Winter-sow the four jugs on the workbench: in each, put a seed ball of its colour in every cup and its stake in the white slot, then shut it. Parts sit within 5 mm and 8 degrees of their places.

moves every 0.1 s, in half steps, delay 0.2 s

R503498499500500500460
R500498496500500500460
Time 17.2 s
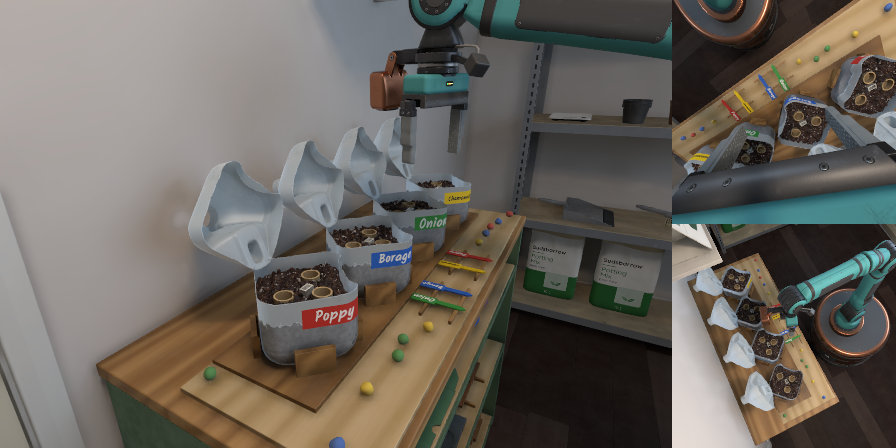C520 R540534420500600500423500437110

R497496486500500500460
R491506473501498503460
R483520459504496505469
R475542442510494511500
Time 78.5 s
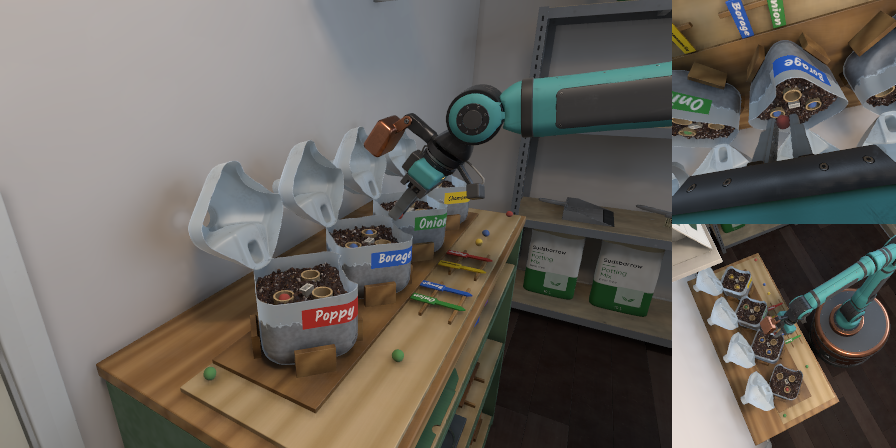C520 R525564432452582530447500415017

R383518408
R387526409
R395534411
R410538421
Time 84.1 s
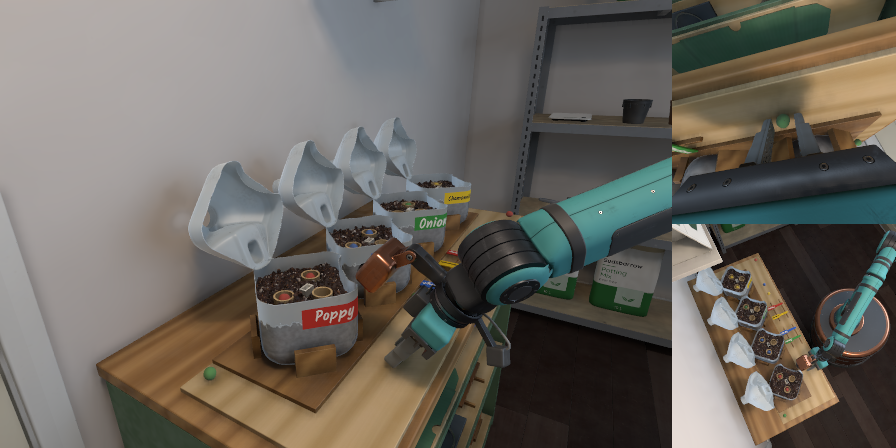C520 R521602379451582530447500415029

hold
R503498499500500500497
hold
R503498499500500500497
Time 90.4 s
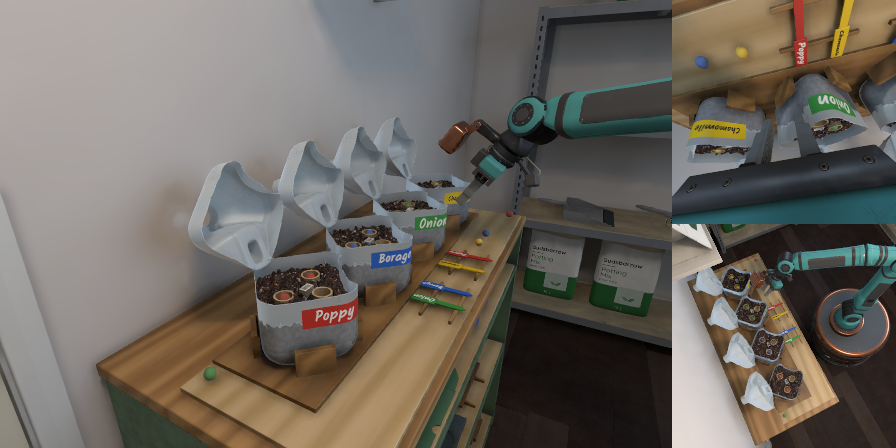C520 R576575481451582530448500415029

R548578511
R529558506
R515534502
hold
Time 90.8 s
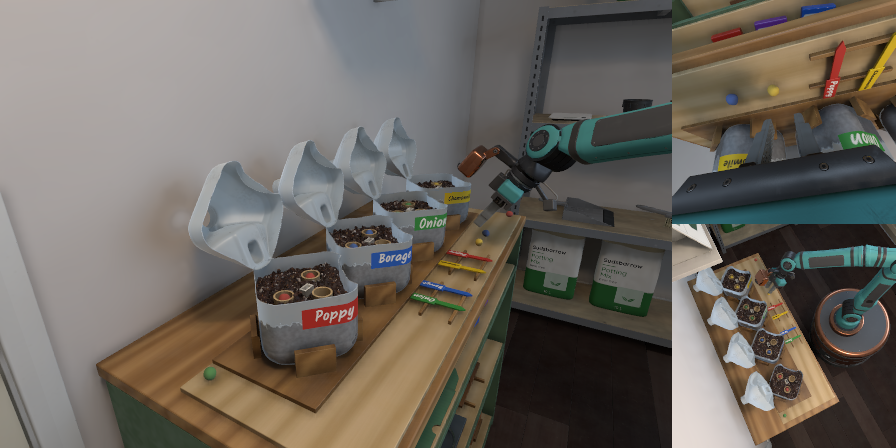C520 R587589484451582530448500415029

hold
hold
hold
R499512502
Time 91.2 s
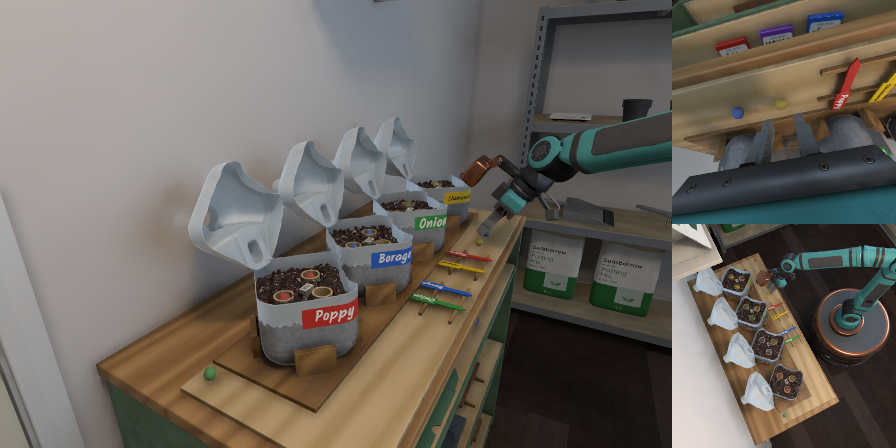C520 R589594484451582530447500415029

R495524504
R494538506
R492542505
R493536503
R494526501
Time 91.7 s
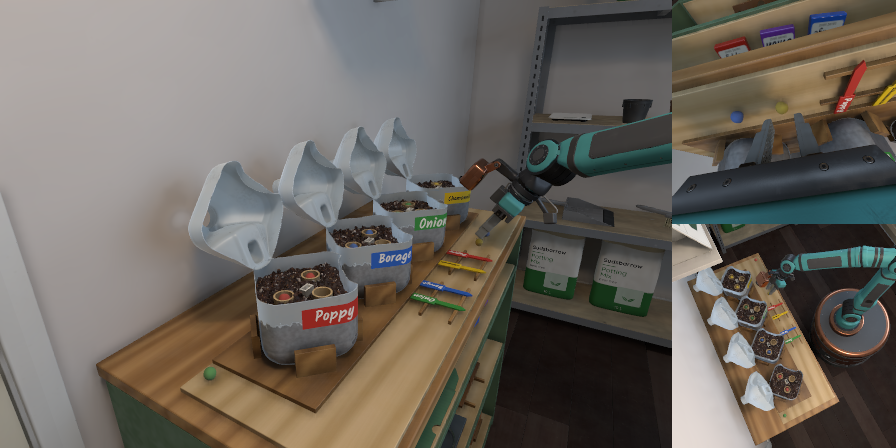C520 R589597485451582530447500415029

R497514501
hold
R500502500
R501500498502500501497
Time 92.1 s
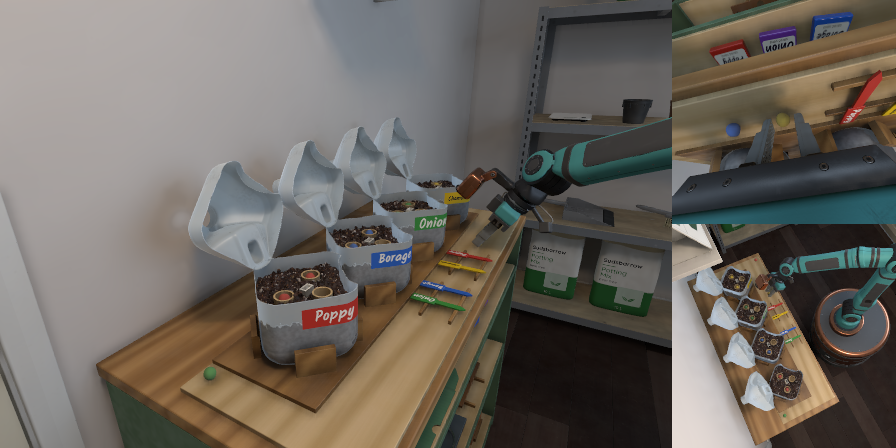C520 R587602486451582530447500415029

hold
R501498498
R501498498500500500497
hold
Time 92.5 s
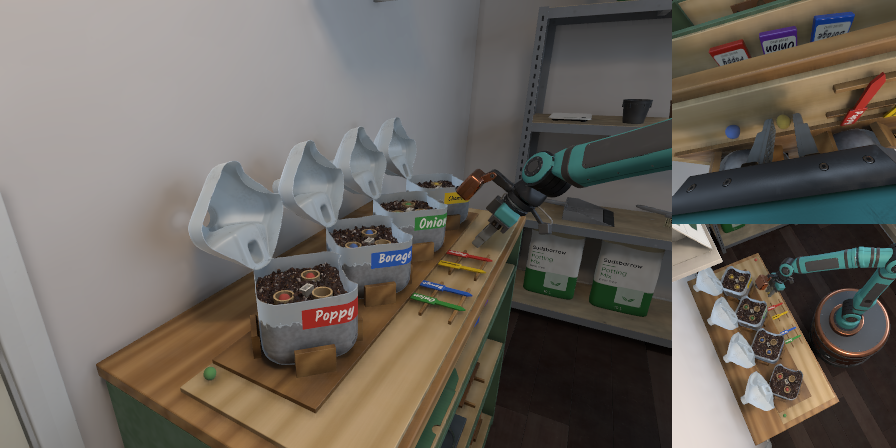C520 R587603486451582530447500415026

R501498498500500500497
hold
R501498498500500500497
hold
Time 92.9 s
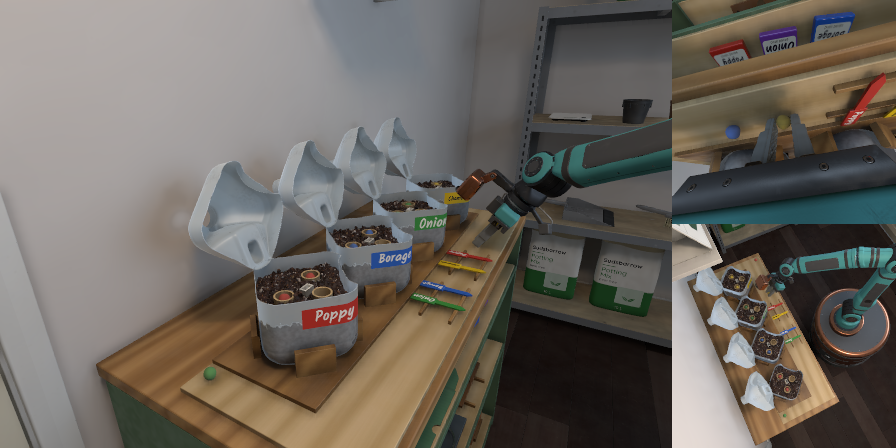C520 R587603486451582530447500415020

R501498498500500500497
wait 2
R500494500
R500478504
R498458511
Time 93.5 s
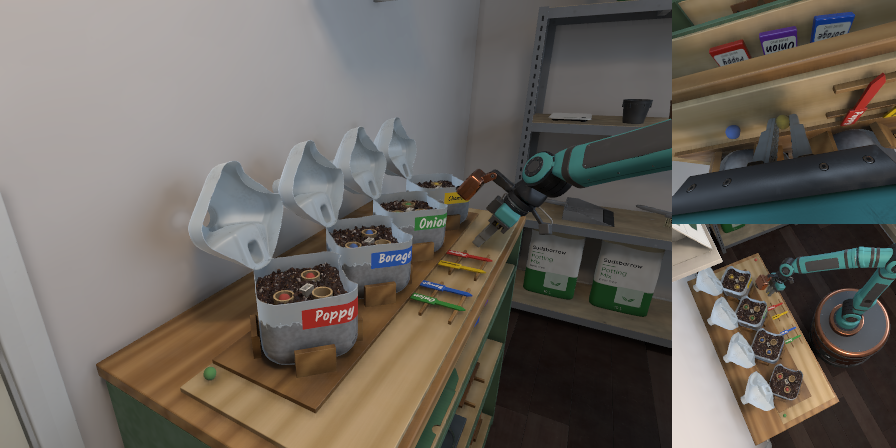C520 R587603486451582530448500415017

R496434526
R492412540
R488394554
R484380563
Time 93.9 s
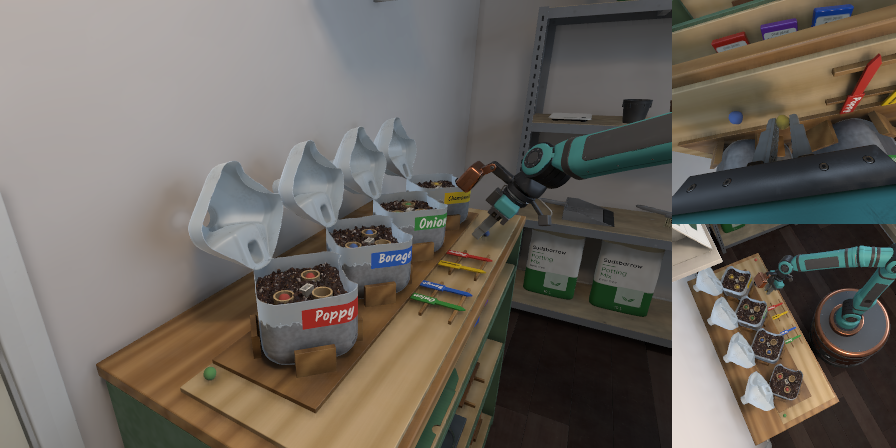C520 R587597488451582530448500415017

R483376569
R481380573
R479402576
R476426580
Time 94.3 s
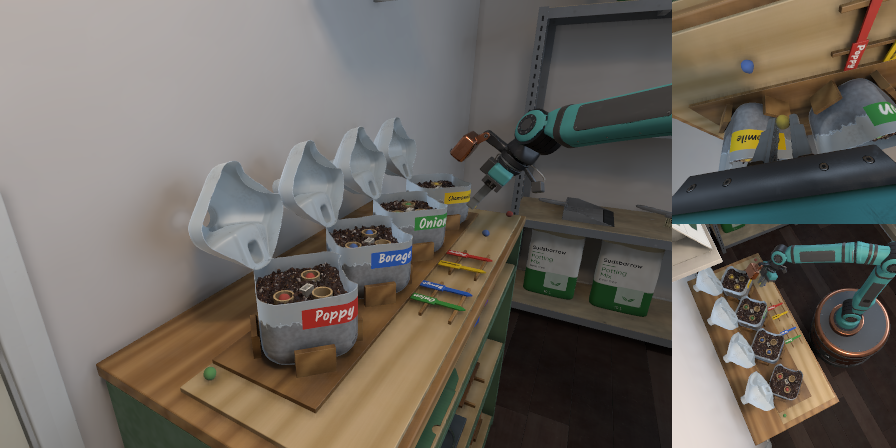C520 R585579498451582530448500415017

R475460586
R473490589
R474518587
R476536577
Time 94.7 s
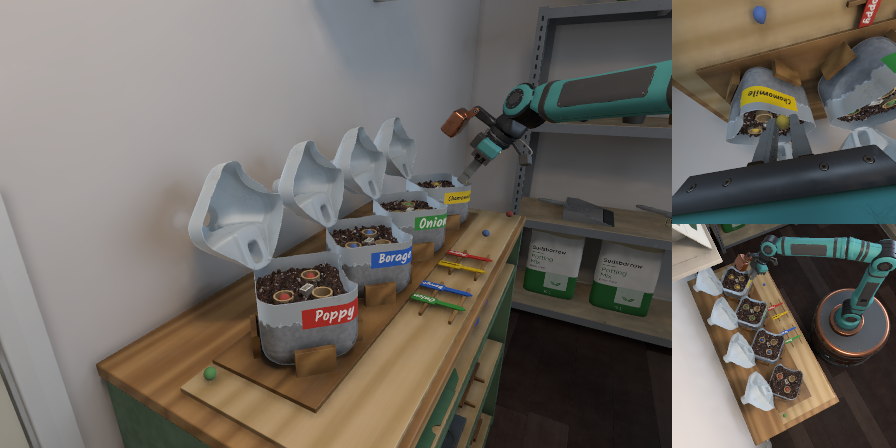C520 R581568511451582530448500415017

R482542555
R488538535
R494524517
R497512505
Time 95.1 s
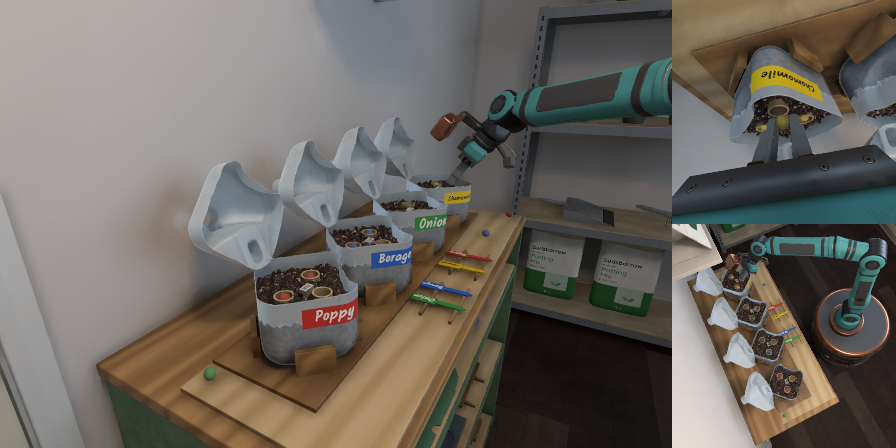C520 R577573522451582530448500415017

hold
hold
hold
hold
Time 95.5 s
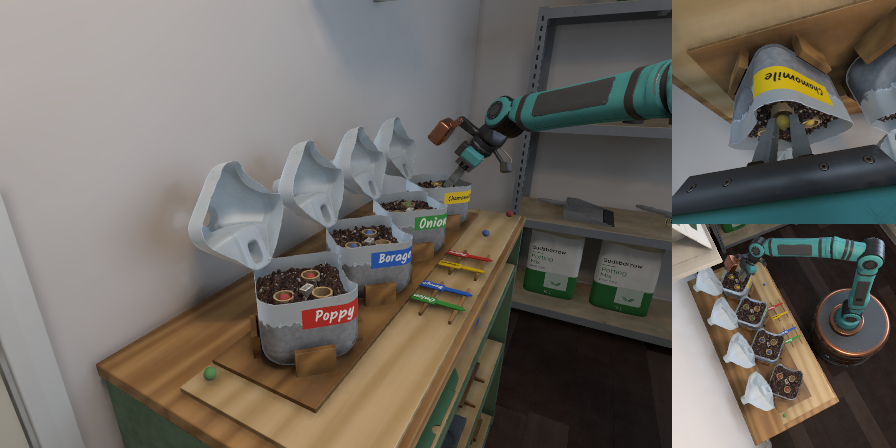C520 R577576524451582530448500415017

R501496498500500500512
hold
hold
hold
R506490499
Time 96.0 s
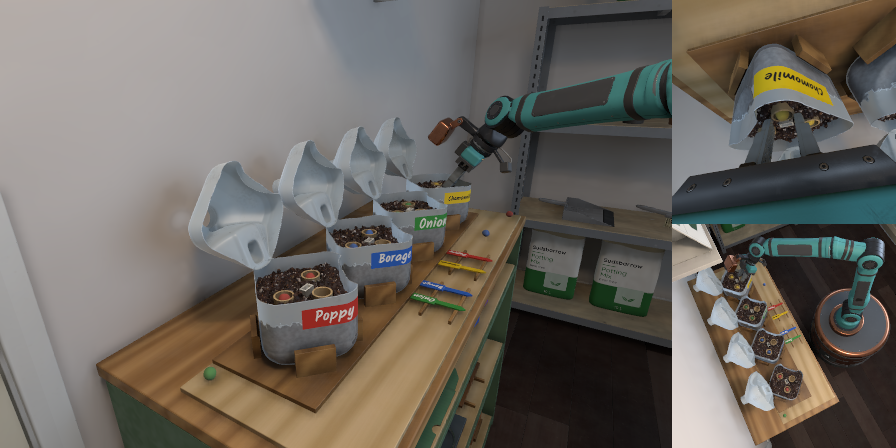C520 R577576524451582530448500415029

R514476500
R533462504
R557454507
R580458512
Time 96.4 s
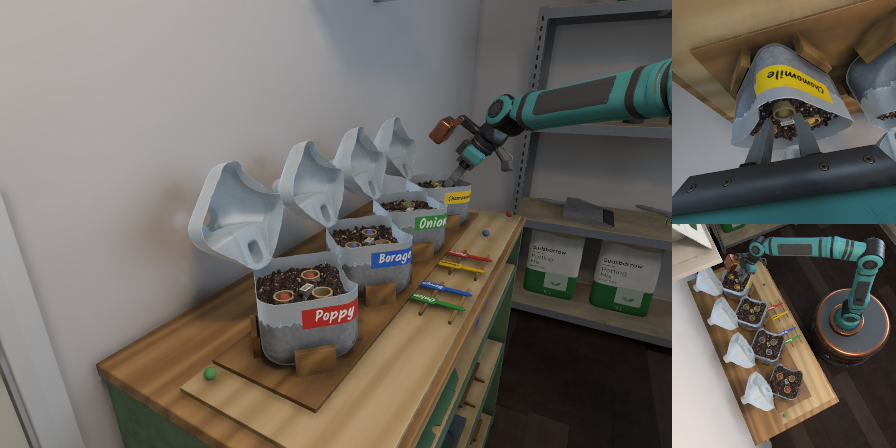C520 R578574524451582530447500415029

R600470517
R608490520
R613516523
R613542523
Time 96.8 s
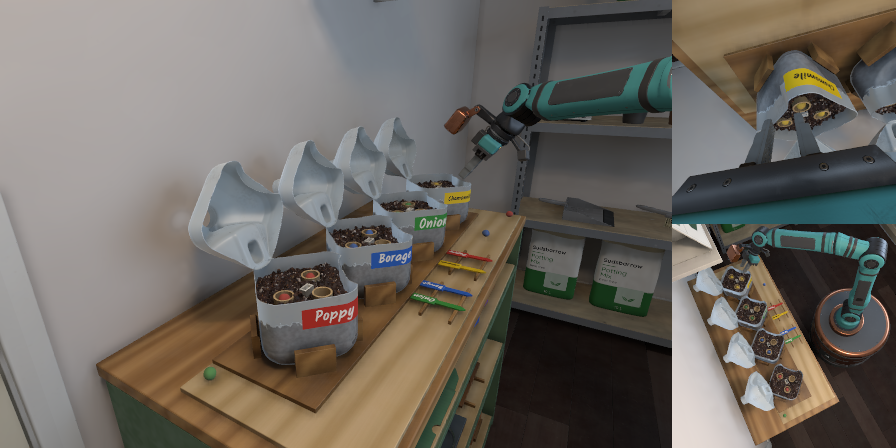C520 R590569526451582530448500415029

R613562523500502500500
R611576522
R611580522
R605578521
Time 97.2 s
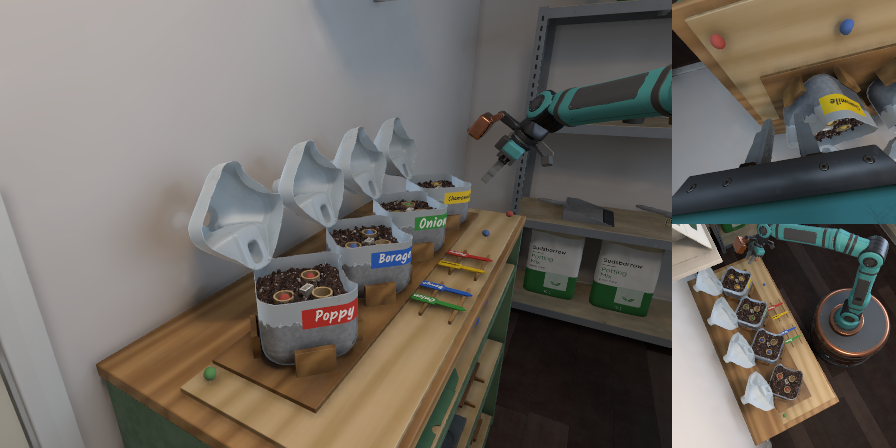C520 R607575530451582530447500415029

R596570520
R578562515
R555554510
R534540507
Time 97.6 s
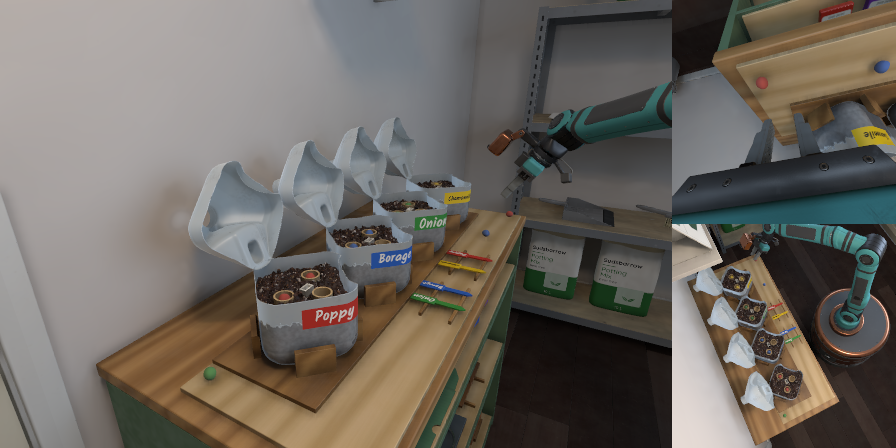C520 R623587534451581530447500415029

R517524503
hold
hold
hold
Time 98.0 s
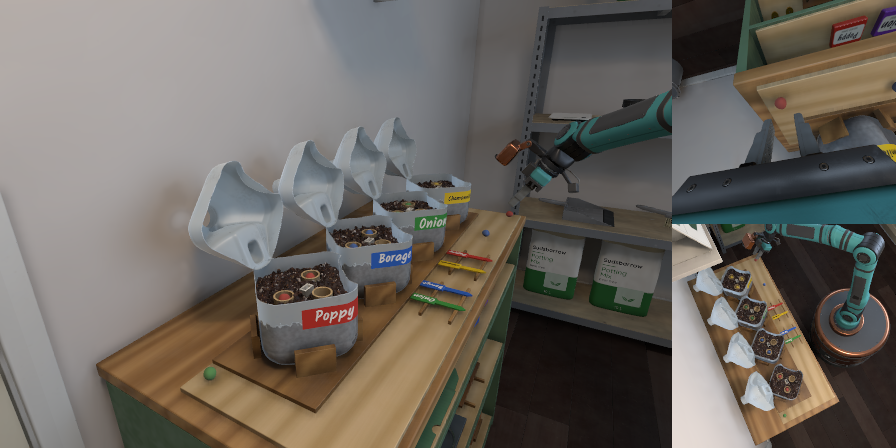C520 R629594536451582530447500415029

hold
R499496497
hold
R498494496
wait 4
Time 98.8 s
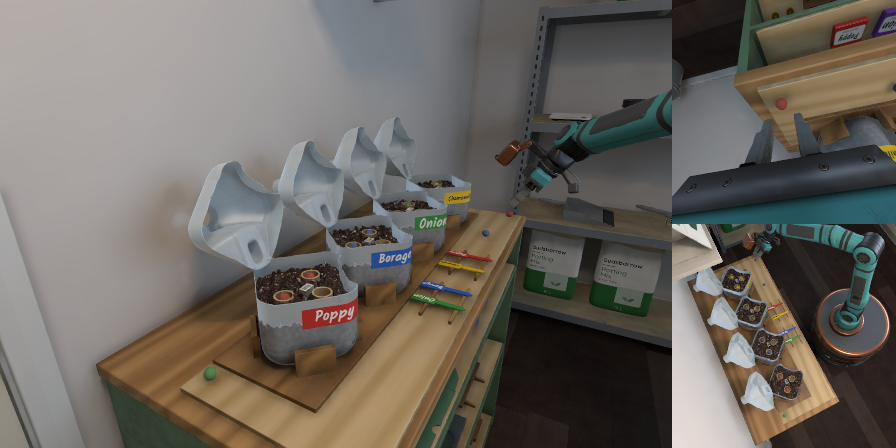C520 R629594536451582530447500415029

R498510499
R494524501
R491538504
R491542504
R492538502
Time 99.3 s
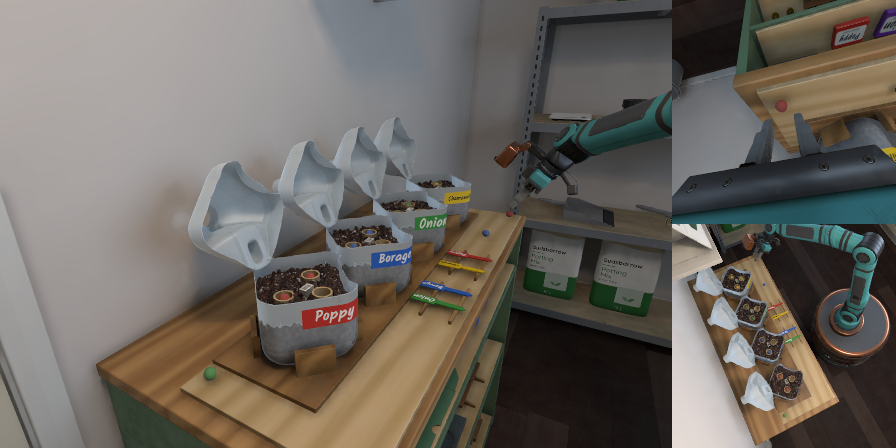C520 R629596536451582531447500415029

R494528501
hold
hold
hold
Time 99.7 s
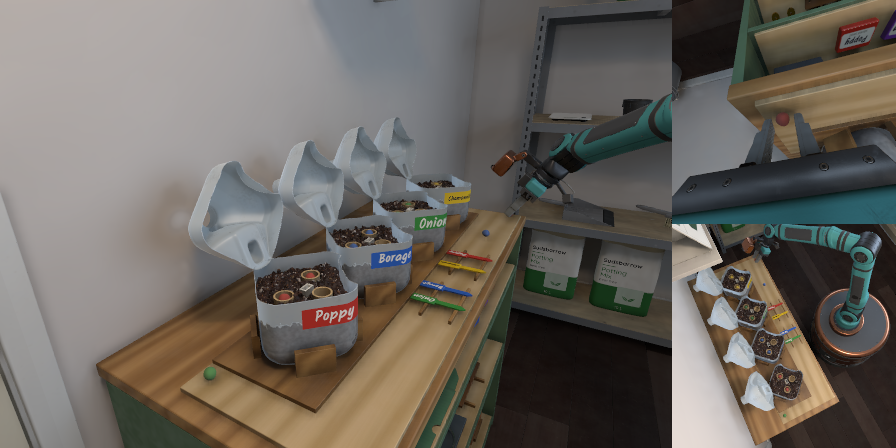C520 R627602537451582530447500415029

R499498497500500500497
hold
R499498497500500500497
hold
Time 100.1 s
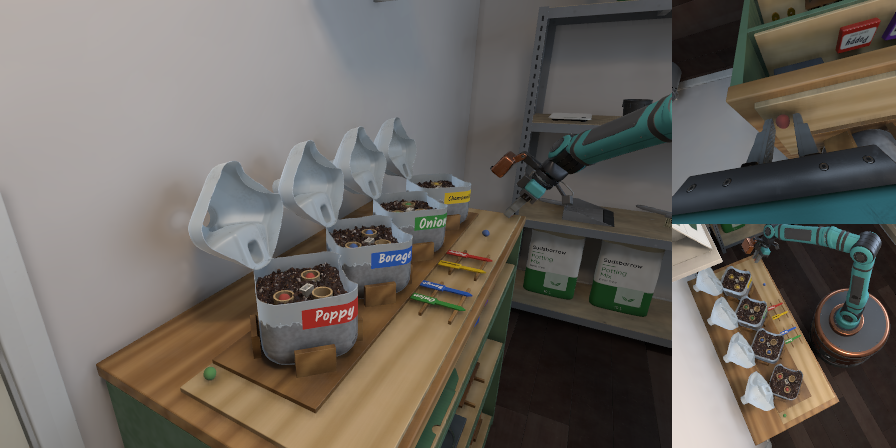C520 R627603537451582530447500415026

R501496498500500500497
hold
R501496498500500500497
hold
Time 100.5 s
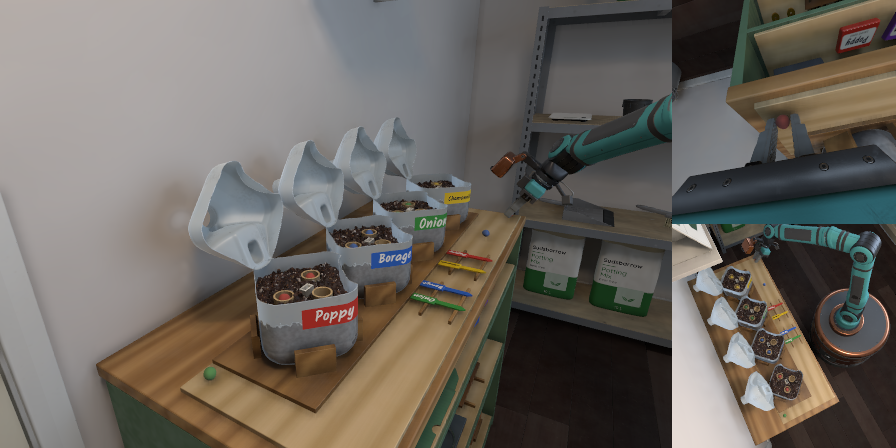C520 R627603537451582530447500415020

R499498497500500500497
hold
R498496496
R493486489
R484476476
R470464458
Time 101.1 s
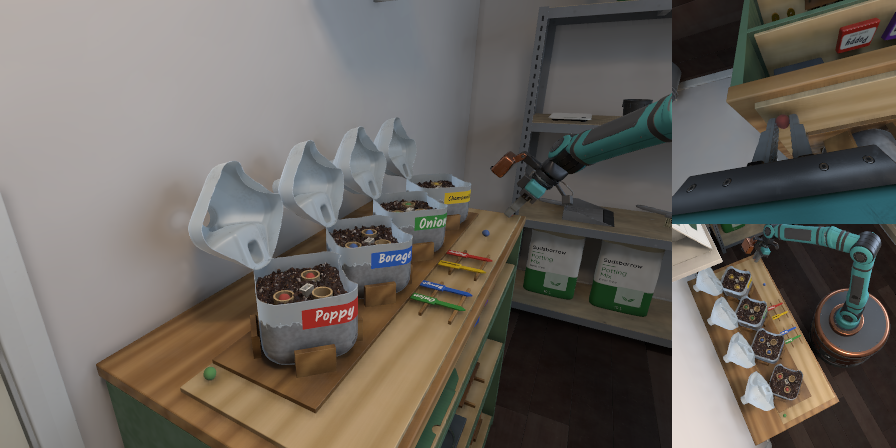C520 R627603537451582530447500415017

R454458438
R436454418
R424450403
R413448394
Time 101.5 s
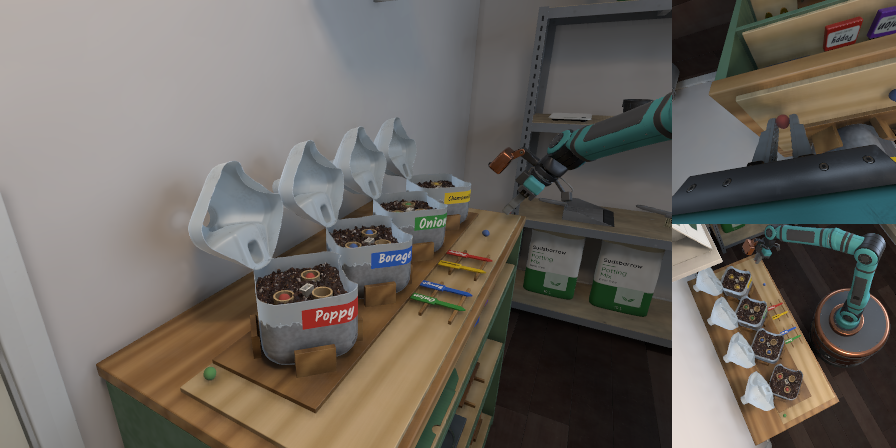C520 R622598531451582530447500415017

R409448389
R406448390
R404450389
R404452389
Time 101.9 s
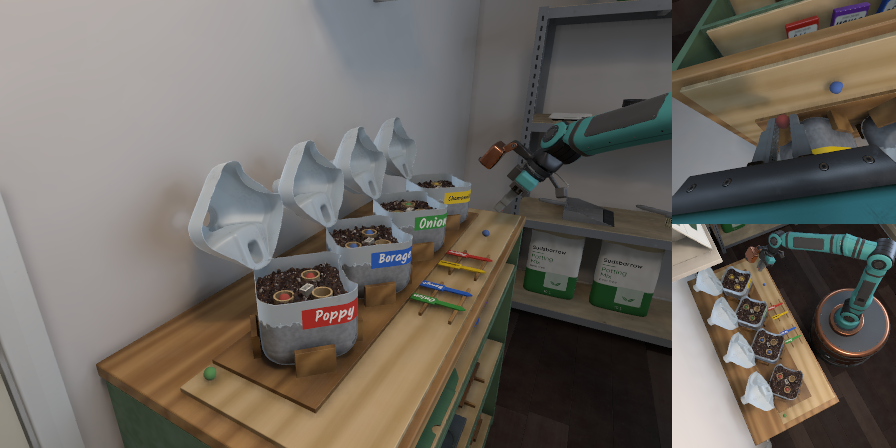C520 R609590515451582530447500415017

R404452389
R404454389
R404454389
R403456388
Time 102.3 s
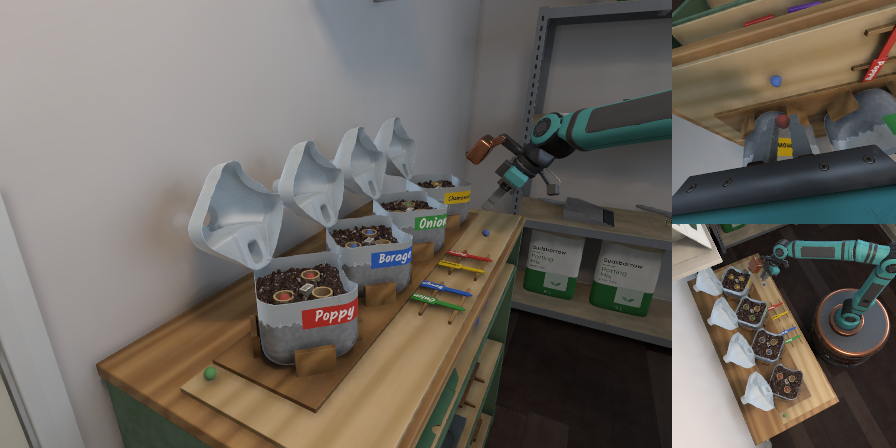C520 R594583498452582530447500415017

R403456388
R402458389
R402460389
R402462389
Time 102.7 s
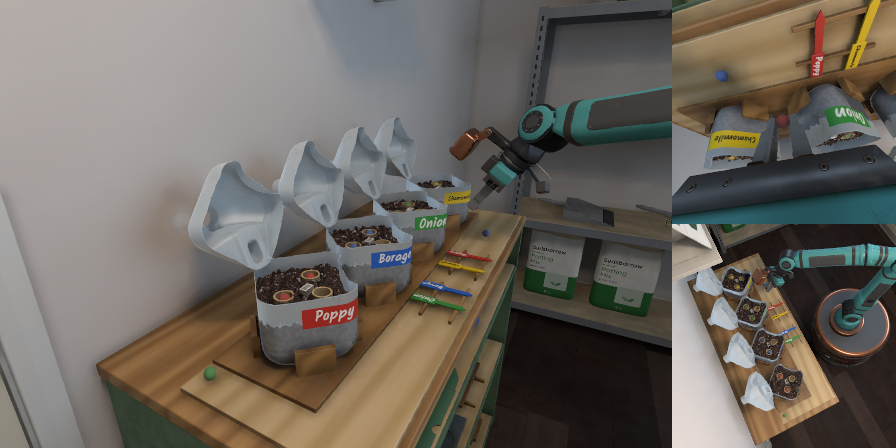C520 R579577481452582531447500415017

R400462388
R400464388
R400466388
R397470389
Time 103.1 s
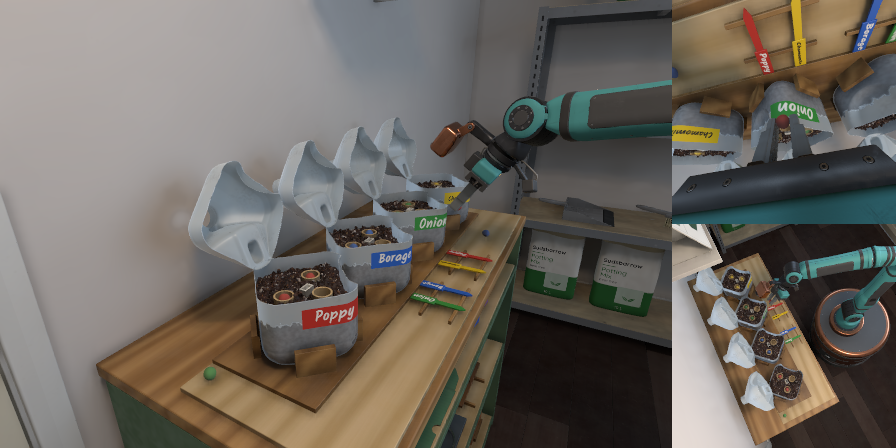C520 R563571464452582531447500415017

R397472389
R397474389
R398478387
R397482386
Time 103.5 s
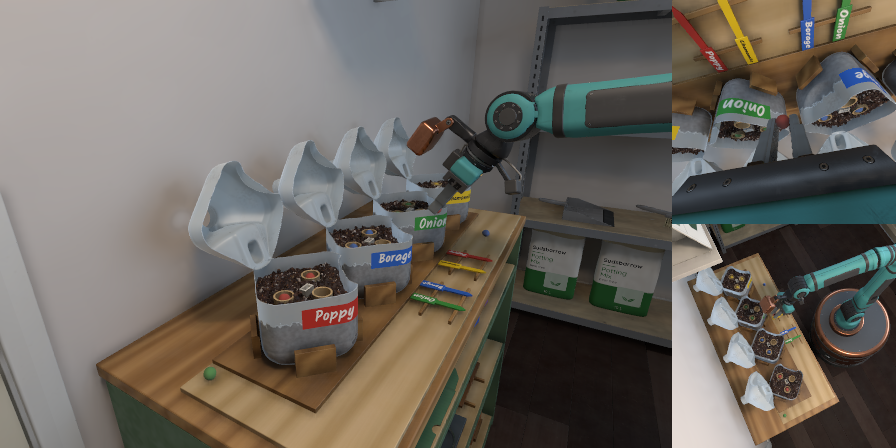C520 R548567447452582531447500415017

R395486388
R395490388
R397494386
R397500386500498500500
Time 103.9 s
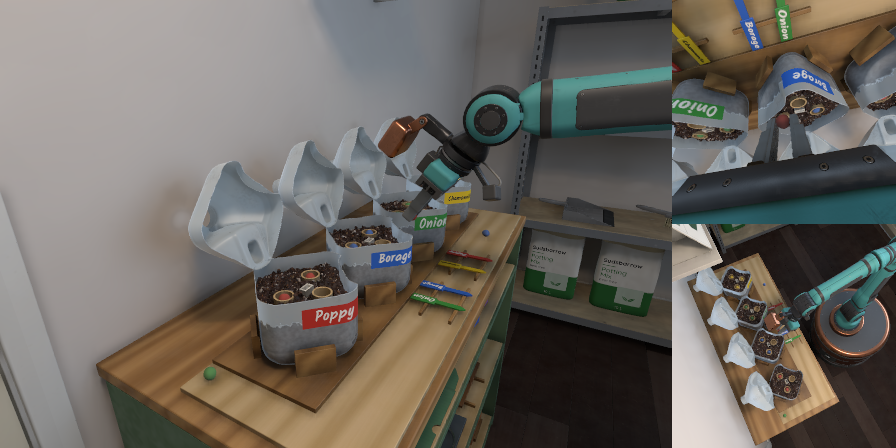C520 R532564430452582531447500415017

R397506386
R398512387
R400518388
R403526390
